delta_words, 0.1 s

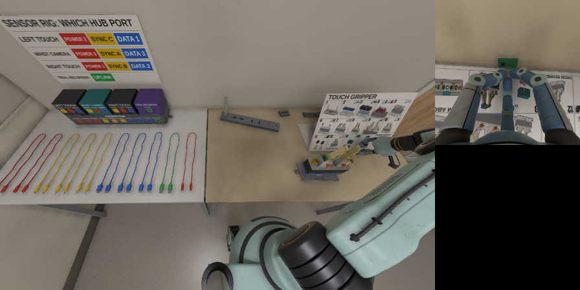R 751 664 387, -6 93 37, -92 -20 35, 7, tips 0 -10 147, 11 6 147, -10 6 147. Base. Head 0 58. Camera 705, 0 85 53, 100 0 0

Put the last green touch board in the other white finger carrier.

R left 1 down 9 close 7t500503498i496498498m503498497 B500500500
